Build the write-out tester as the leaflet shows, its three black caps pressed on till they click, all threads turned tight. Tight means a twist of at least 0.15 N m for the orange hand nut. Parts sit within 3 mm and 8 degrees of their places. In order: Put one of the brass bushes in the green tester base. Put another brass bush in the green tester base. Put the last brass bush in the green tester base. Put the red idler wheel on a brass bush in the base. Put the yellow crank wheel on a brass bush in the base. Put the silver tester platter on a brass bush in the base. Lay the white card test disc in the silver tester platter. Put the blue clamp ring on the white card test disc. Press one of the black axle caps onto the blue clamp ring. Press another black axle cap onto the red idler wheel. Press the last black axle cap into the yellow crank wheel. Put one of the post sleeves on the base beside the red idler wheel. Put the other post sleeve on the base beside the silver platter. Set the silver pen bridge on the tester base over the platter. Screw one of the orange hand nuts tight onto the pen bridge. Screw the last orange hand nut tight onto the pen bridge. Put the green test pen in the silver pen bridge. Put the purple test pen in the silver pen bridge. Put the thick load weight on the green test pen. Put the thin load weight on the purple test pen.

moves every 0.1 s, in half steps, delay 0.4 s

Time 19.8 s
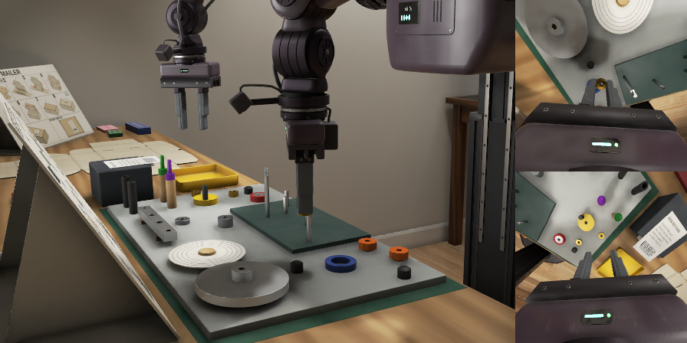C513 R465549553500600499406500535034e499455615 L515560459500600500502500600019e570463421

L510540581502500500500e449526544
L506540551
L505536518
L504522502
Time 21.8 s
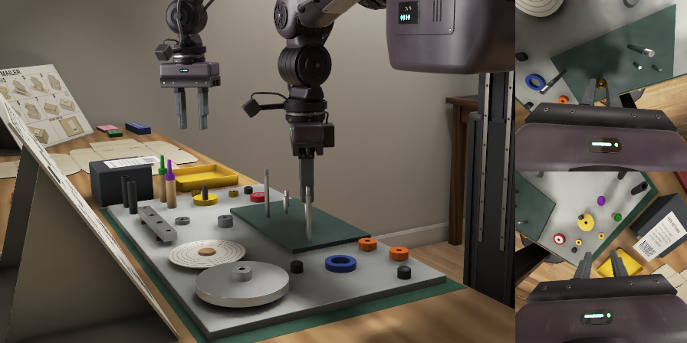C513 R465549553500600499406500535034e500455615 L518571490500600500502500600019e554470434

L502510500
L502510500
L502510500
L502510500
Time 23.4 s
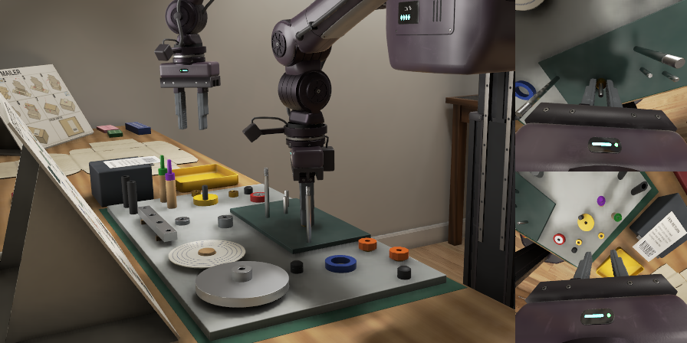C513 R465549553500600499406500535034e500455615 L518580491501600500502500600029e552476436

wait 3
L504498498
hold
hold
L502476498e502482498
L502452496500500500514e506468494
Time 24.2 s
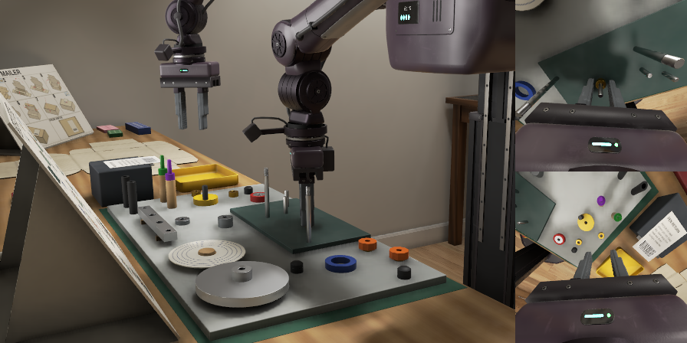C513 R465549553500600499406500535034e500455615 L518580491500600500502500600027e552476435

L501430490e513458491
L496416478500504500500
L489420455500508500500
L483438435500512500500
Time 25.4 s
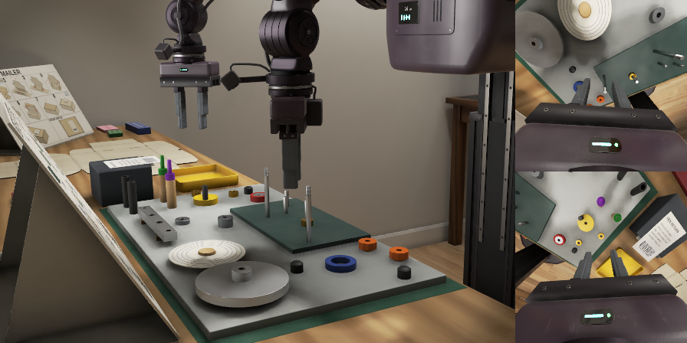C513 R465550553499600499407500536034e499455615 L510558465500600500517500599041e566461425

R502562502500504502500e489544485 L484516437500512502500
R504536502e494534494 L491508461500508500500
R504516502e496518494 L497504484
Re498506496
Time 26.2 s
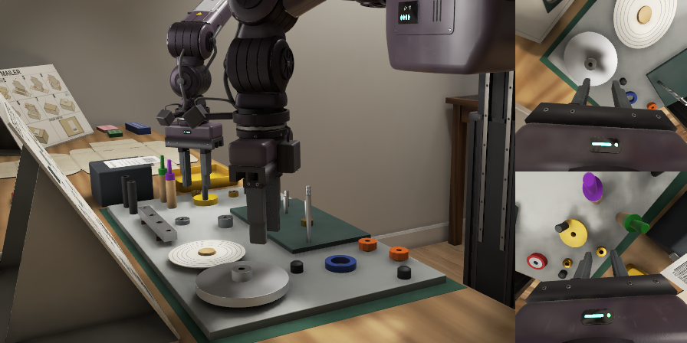C513 R465579553500600500410500543034e494472611 L500566435500600500535500594041e567464423

R502498500
hold
hold
L504498502
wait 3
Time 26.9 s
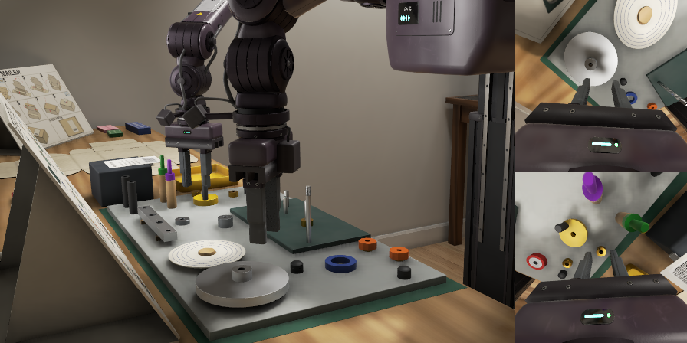C513 R465579553500600500410500543034e494472611 L500566435500600500535500594041e567464423

R500506498
R500514498 L502500500
R502516500
R500512500
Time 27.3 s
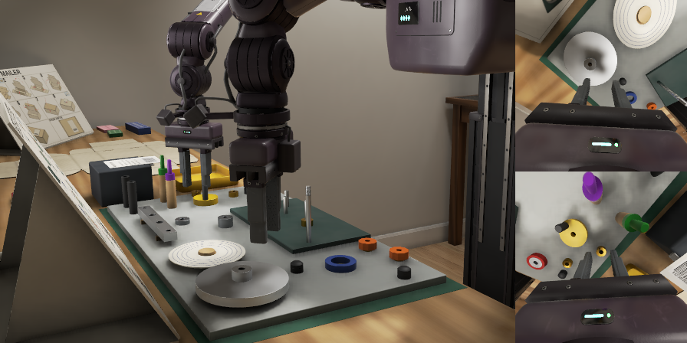C513 R465579553500600500410500543034e494472611 L500566435500600500535500594041e567464423

hold
hold
R504498500500500500466
hold
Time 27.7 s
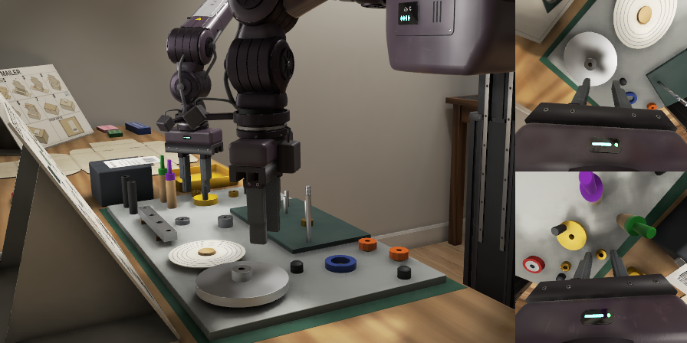C513 R465582553500600500410500543034e494473610 L500566435500600500535500594041e567464423

hold
hold
hold
hold
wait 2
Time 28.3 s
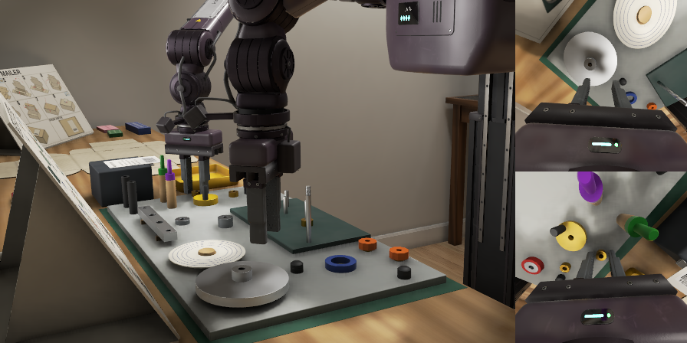C513 R465583553500600500410500543019e494474610 L500566435500600500535500594041e567464423

R508482495
R517468485
R537468465500502502500
R558472444500504500500
R569476435500504500500
R571478433500504500500e487494451
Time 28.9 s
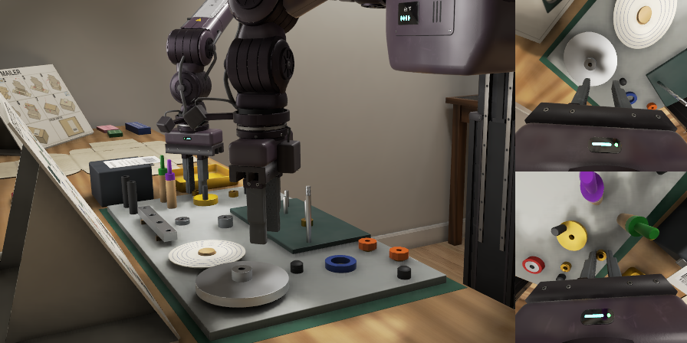C513 R466580552500600500410500543019e494472610 L500566435500600500535500594041e567464423

R571478433e488492443
R571478433500504500500e488496439
R571478433e490498439
R571480433500504498500e495496431
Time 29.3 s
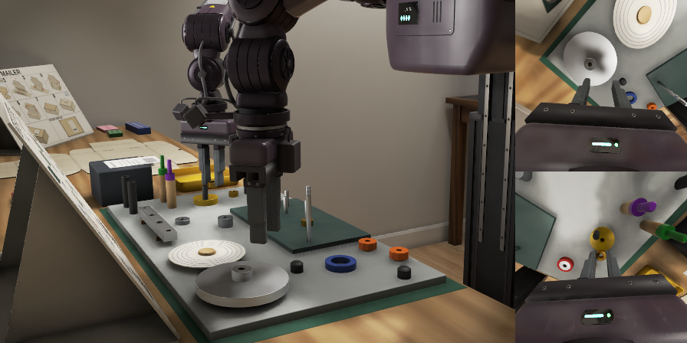C513 R477575541499600500411499545019e493472606 L500566435500600500535500594041e567464423

R571480433500504498500
R569478435
R558488446498502500500
R545502461
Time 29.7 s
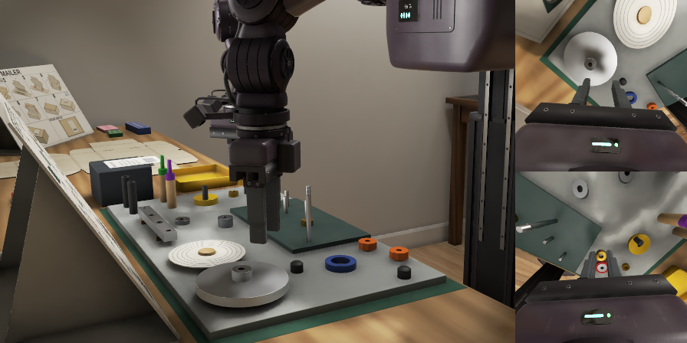C513 R494570524499600500412499548019e490470589 L500567435500600500535500594041e567464423

R526516478500502500500
R511524493
R502516500
hold
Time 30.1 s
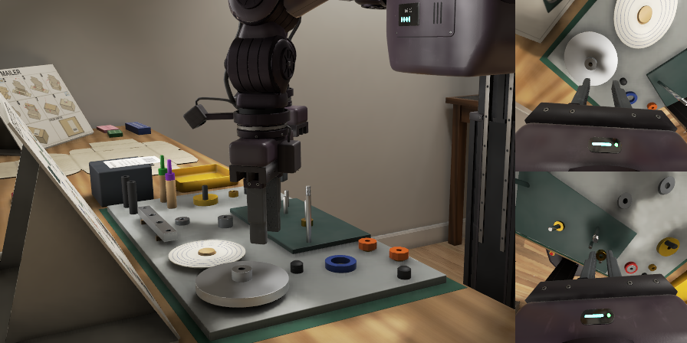C513 R506567511499600500413500550019e490470578 L500566434500600500535500594041e567464423

hold
hold
hold
hold
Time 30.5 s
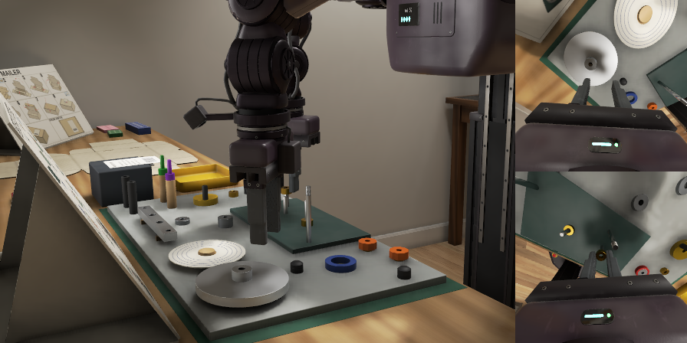C513 R509571508499600500414500550019e491473573 L500566434500600500535500594041e567464423

hold
hold
R500498504
hold
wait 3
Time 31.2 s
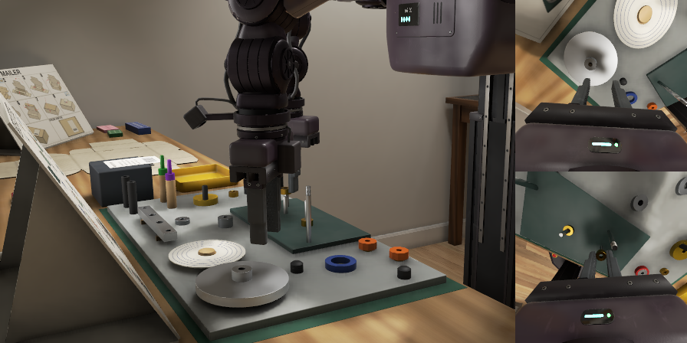C513 R509571508499600500414500550019e491473573 L500566435500600500535500594041e567464423

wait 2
R502500502
R502502502
R502506502
R502508502
R500508502
R500510502
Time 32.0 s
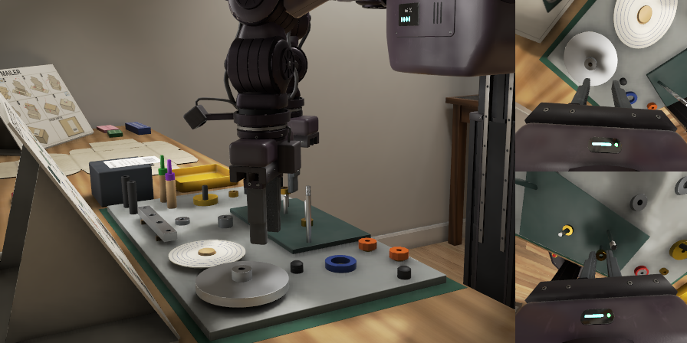C513 R509571508499600500414500550019e491473574 L500566435500600500535500594041e567464423

R502510502
R502510502
R502510502
R502510502
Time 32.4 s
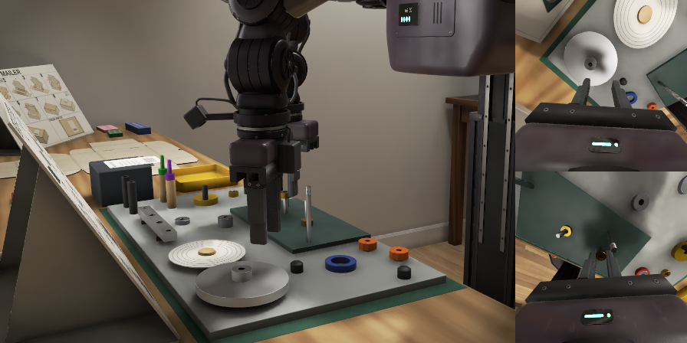C513 R509573509499600500414499550019e490475573 L500566435500600500535500594041e567464423

R502510502
R502508502e500498494
R502508502
R502510500
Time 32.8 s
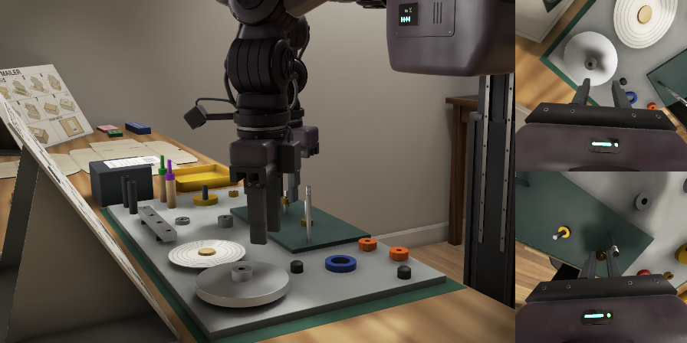C513 R509576509499600500414500550019e490476573 L500566435500600500535500594041e567464423

R502512502
R502510502
R502506502500500500510
R502502502500500500508
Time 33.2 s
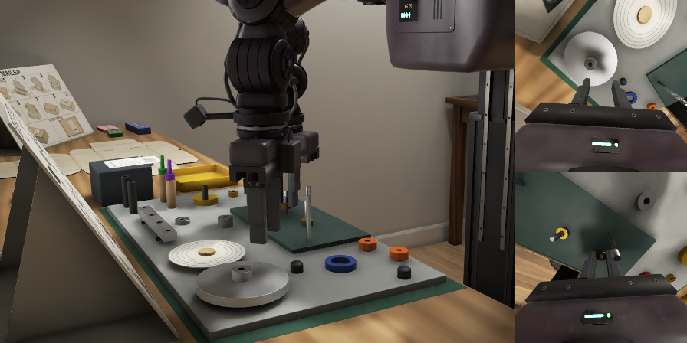C513 R509578509499600500414499550019e491477572 L500567435500600500535500594041e567464423

hold
hold
hold
hold
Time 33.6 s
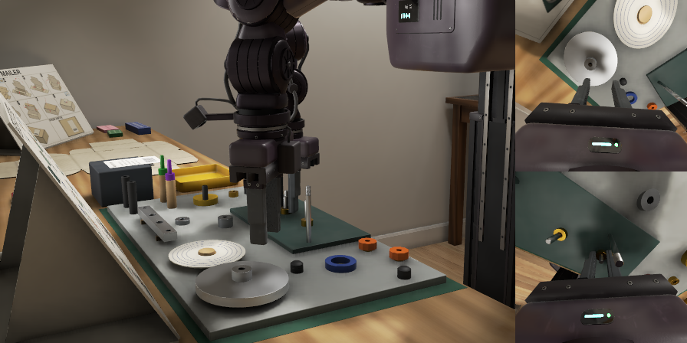C513 R509580509499600500414499550020e491478572 L500566435500600500535500594041e567464423

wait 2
R500476502
R498452504500500500507
R493450516500498500500
R486460531500496500500
R466480556500494500500
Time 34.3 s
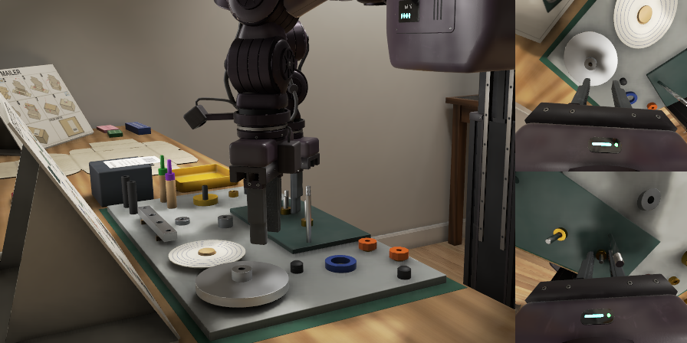C513 R509578509500600500414500550027e491477572 L500567434500600500535500594041e567464423

R452498579500490500500e498488578
R447508590500490500500e504490586
R445508592500490500500e508492589
R445508590500488500500
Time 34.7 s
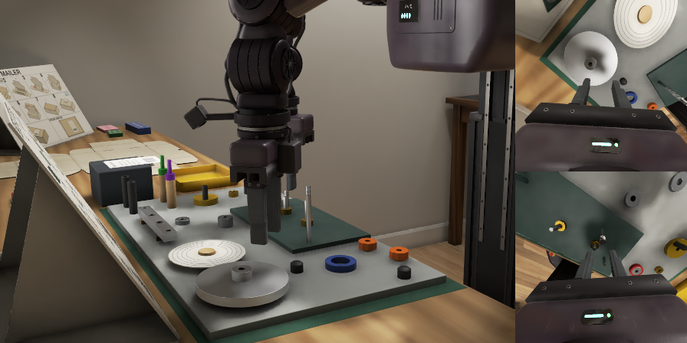C513 R505570515499600500412499548034e490472581 L500566434500600500535500594041e567464423

R448510586500490500500
R454516577500492500500
R461518563500492500500
R477526540
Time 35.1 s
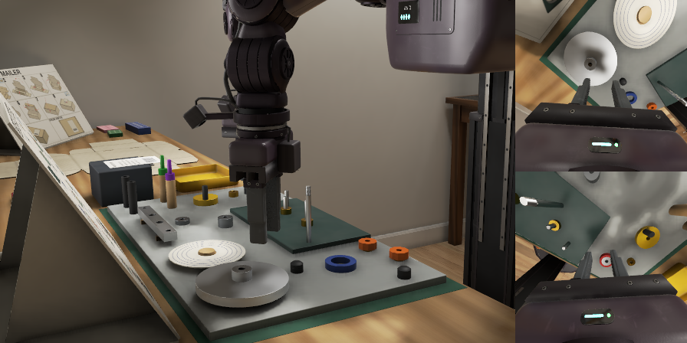C513 R493572535500600500408500540034e492470602 L500566435500600500535500594041e567463423

R493528516502498502500
R500518502
R502504498500500500500
R502498500
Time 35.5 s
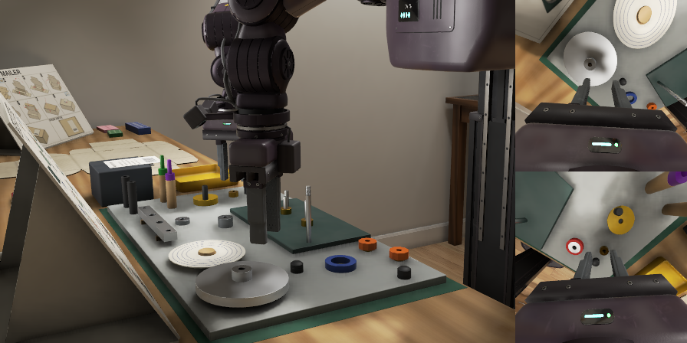C513 R485576549500600499406501535034e495471613 L500566435500600500535500594041e566464423

hold
hold
hold
hold
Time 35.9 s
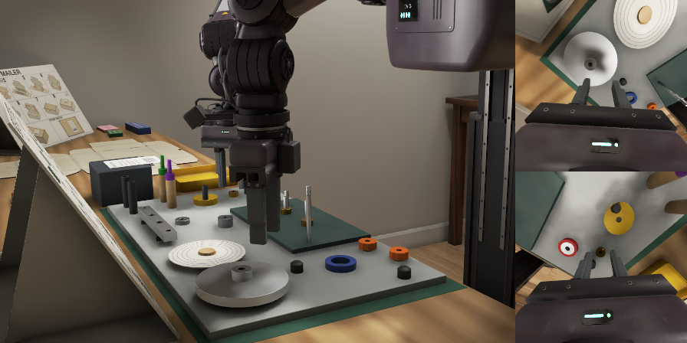C513 R484579549500600500406500535034e495473613 L500566435500600500535500594041e566464423

hold
R504498498
hold
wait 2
R502506500
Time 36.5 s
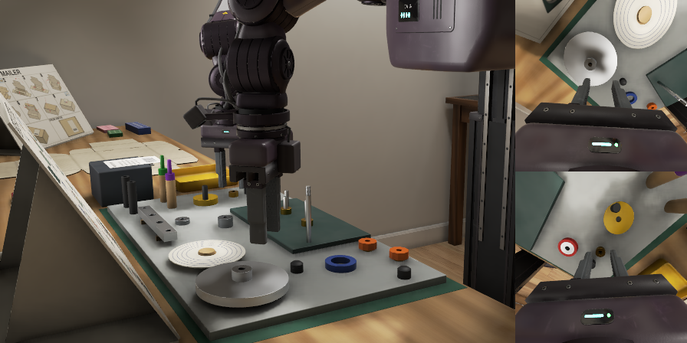C513 R484579550500600500406500535034e495473613 L500566435500600500535500594041e566464423

R502514500
R502516500
R502512500
R502506500
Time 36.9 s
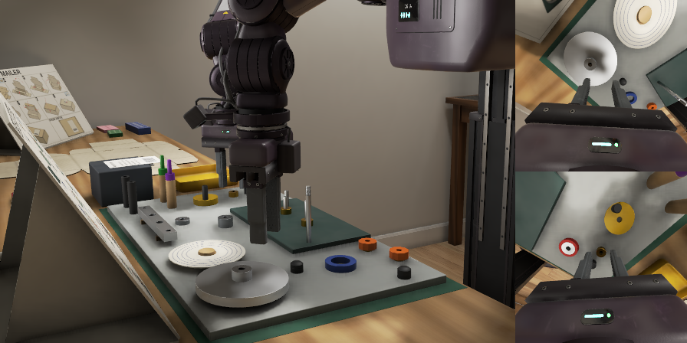C513 R484579549500600500406500535034e495473613 L500566435500600500535500594041e566464423

hold
hold
R502498500500500500466
hold
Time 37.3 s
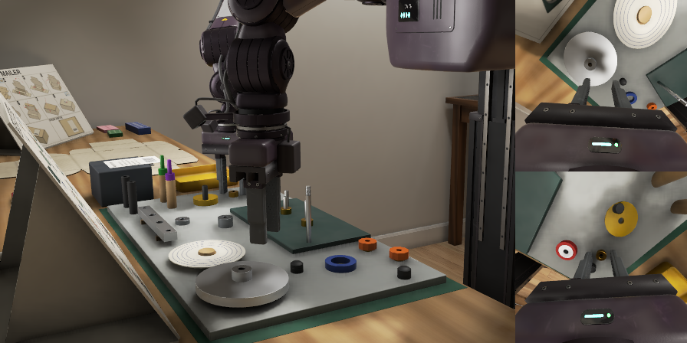C513 R484582549500600500406500535034e495475612 L500566435500600500535500594041e566464423

hold
hold
hold
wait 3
R506482494
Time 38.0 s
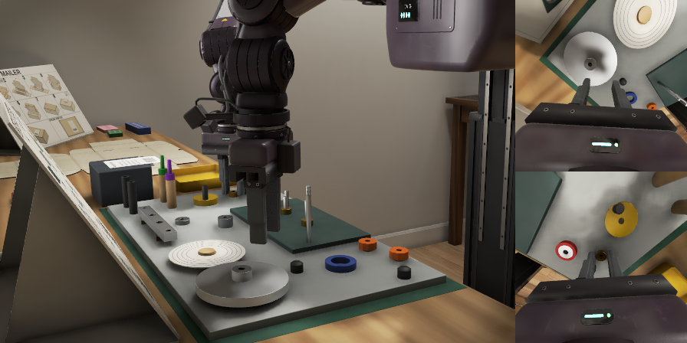C513 R484582549500600500406500535019e495475612 L500566435500600500535500594041e566464423

R515464485
R535460464
R552464444
R561466432e483488435
R563468428e483486427
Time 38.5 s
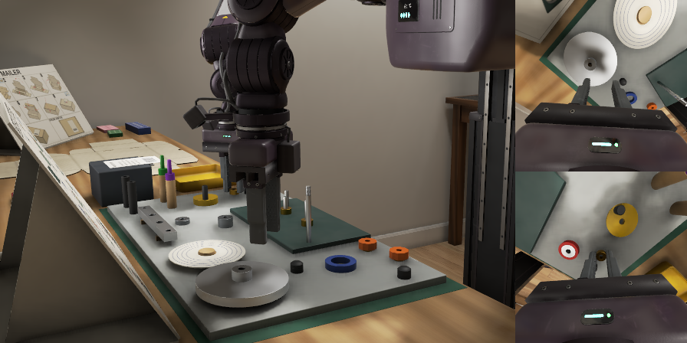C513 R485580548500600500406500535018e495474612 L500566435500600500535500594041e566464423

R563468428e488490421
R563470430
R554482444
R541494457
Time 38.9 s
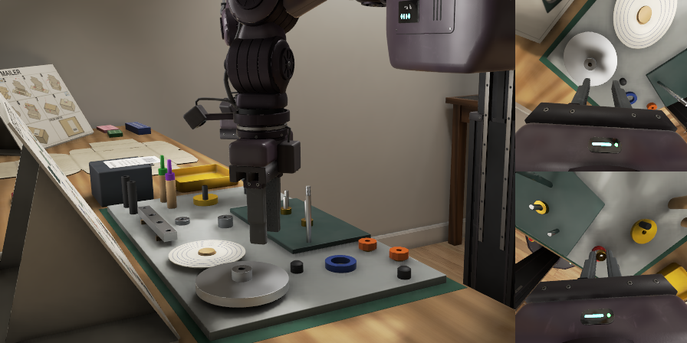C513 R498571533500600500406500535018e491471600 L500566435500600500535500594041e567464423

R522512475
R509522493
R504516500
hold
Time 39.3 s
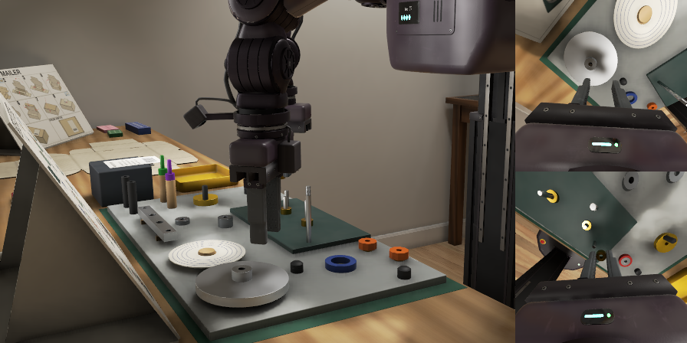C513 R509567520500600500406500535018e490470585 L500566434500600500535500594041e567464423

hold
hold
hold
hold
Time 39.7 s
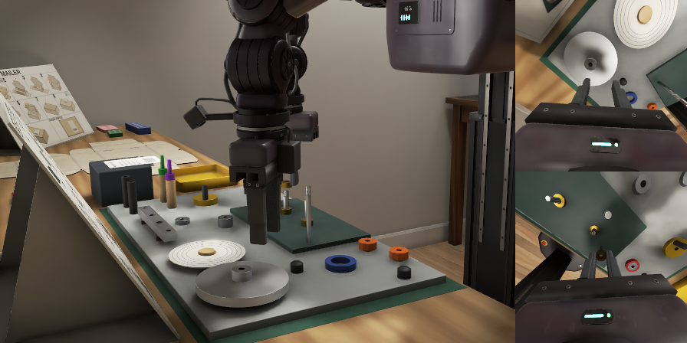C513 R510571519500600500406500535018e490473583 L500566435500600500535500594041e567464423

hold
R500500504
hold
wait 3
R502502502
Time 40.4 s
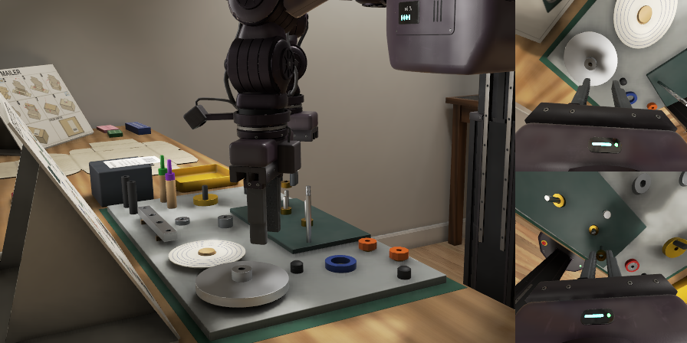C513 R510571519500600500406500535018e490473583 L500566435500600500535500594041e567464423

R502504502
R502508502
R502510502
R502510502
R502510502
R502510502
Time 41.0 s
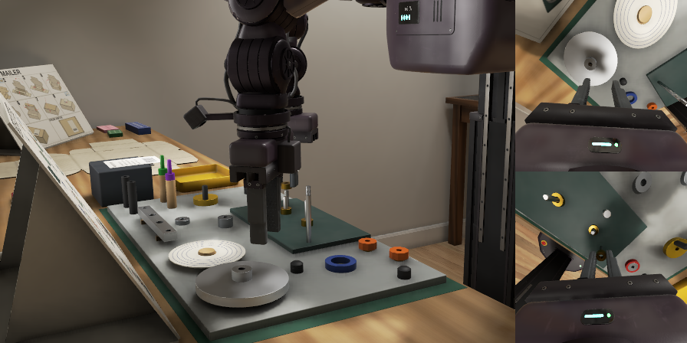C513 R510572519500600500406500535018e490473583 L500566435500600500535500594041e567464423

R502510502
R502510502
R502510502
R502510502
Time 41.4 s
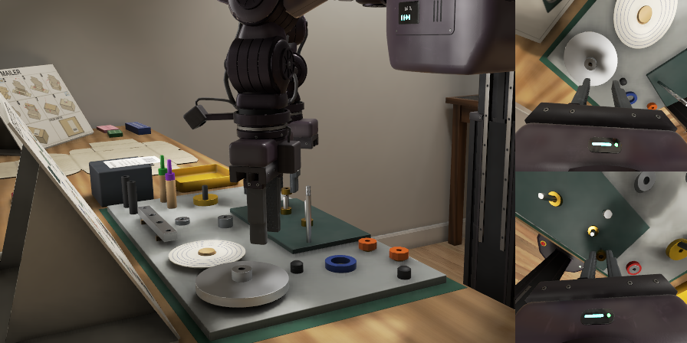C513 R510574519500600500406500535018e490474583 L500566435500600500535500594041e567464423

R502508502
R502508502
R502510502
R502510502
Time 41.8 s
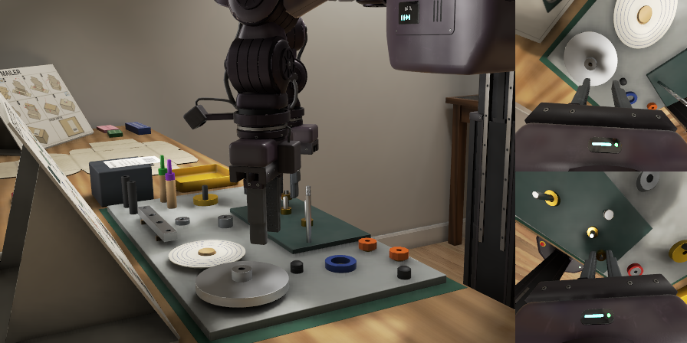C513 R510577519500600500406500535018e490476582 L500566435500600500535500594041e567464423

R502508502500500500510
R502504502500500500509
hold
hold
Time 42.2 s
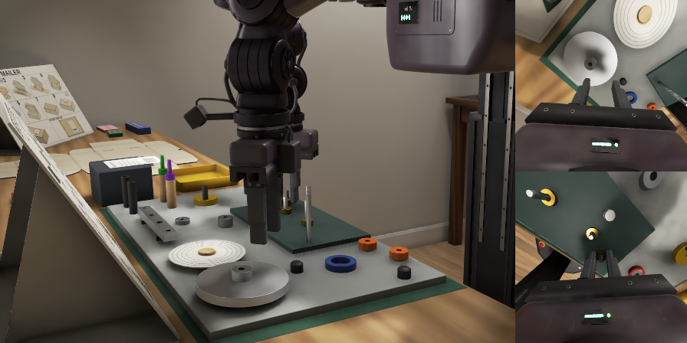C513 R510579519500600500406500535018e490478582 L500566435500600500535500594041e567464423

hold
hold
hold
hold
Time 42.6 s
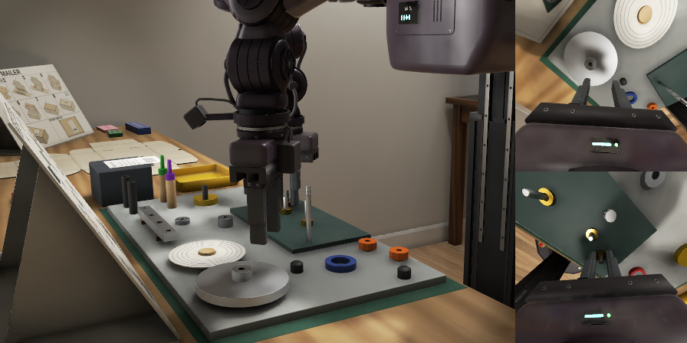C513 R510580519500600500406500535027e490478582 L500566435500600500535500594041e567464423

R500476500
R500454502500500500523
R493452516
R484462531e501472536
R468484558e504478560
R454506577
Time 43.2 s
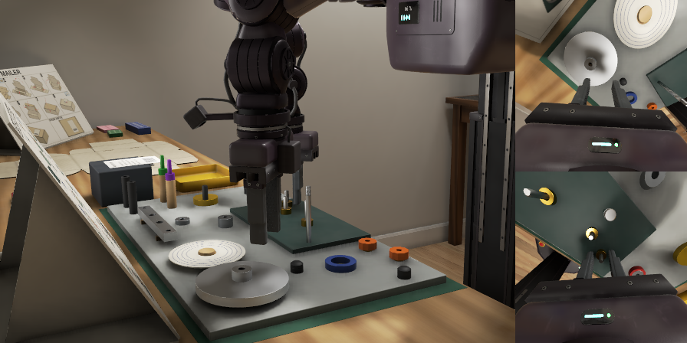C513 R510578519500600500406500535027e490477582 L500566435500600500535500594041e567464423

R454518579
R463524568
R477530540
R493530516
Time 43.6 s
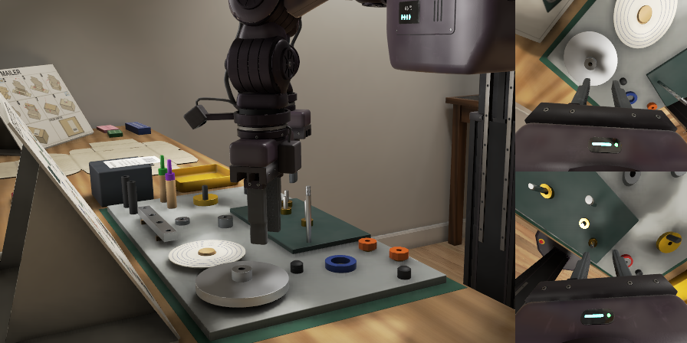C513 R505571528500600500406500535050e491471597 L500566434500600500535500594041e567464423

R500518504
hold
R502500500
hold
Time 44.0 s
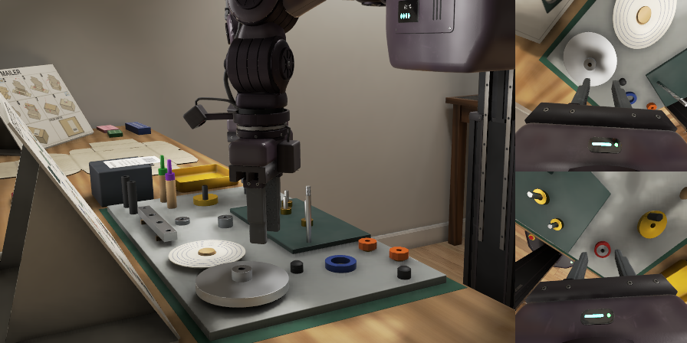C513 R498577540500600500406500535050e493475606 L500566435500600500535500594041e567464423

R502498500
hold
hold
hold
hold
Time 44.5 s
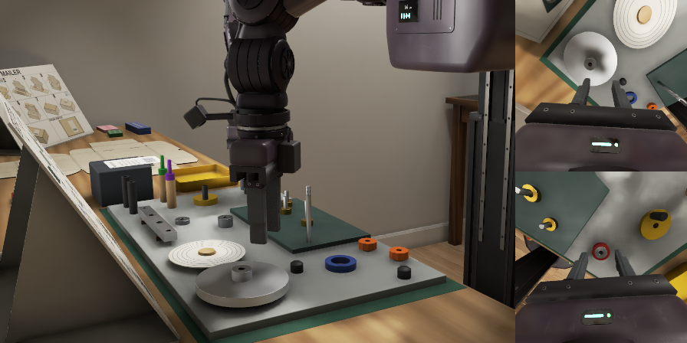C513 R497578540500600500406500535050e492475606 L500566435500600500535500594041e567464423

R502508500
R502518500
R502520500
R502514500
R502506500
R502502502
hold
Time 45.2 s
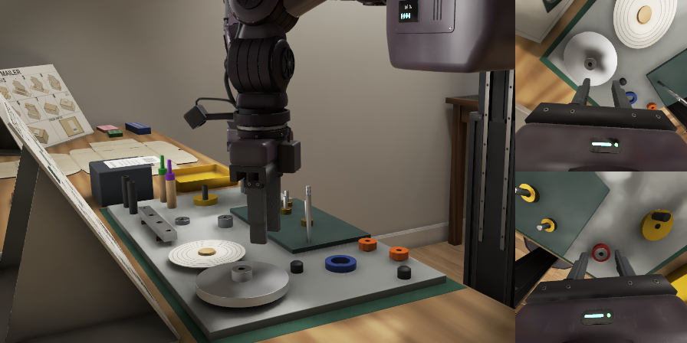C513 R498581540500600500406500535050e492477605 L500566435500600500535500594041e567464423

R502498502500500502472
R502498500
hold
hold
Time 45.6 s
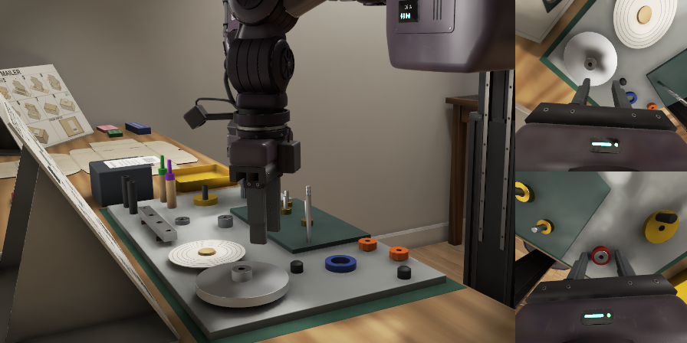C513 R497583540500600500406500535050e492477605 L500566435500600500535500594041e567464423

hold
hold
hold
hold
